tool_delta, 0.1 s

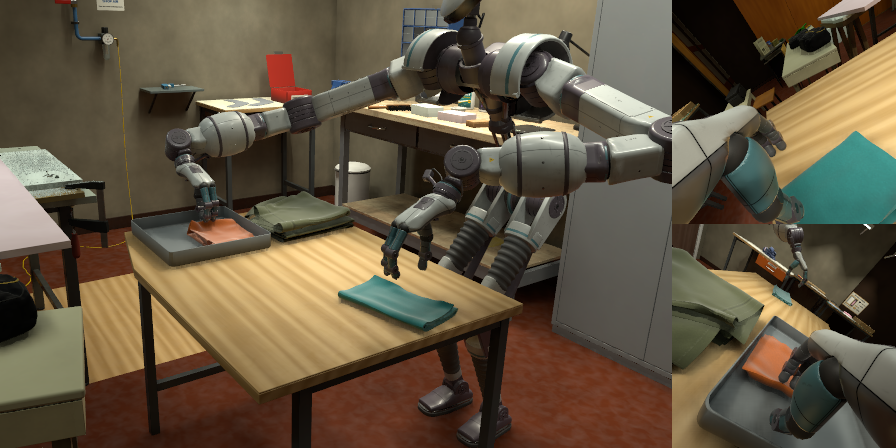R -391 608 1927, 10 98 -16, 56 -19 -81, 43, tips 21 26 153, 30 90 154, 6 90 154. L 173 528 1340, -8 100 -6, 77 9 63, 80, tips 21 -8 153, 30 -108 155, 5 -108 155. Base. Camera 1372, 1 31 95, 100 -3 0

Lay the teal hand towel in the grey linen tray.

R500496495506500500503t500498500i500502500m500501500 L500500500500500500501t500500500i500500500m500500500 B500500500
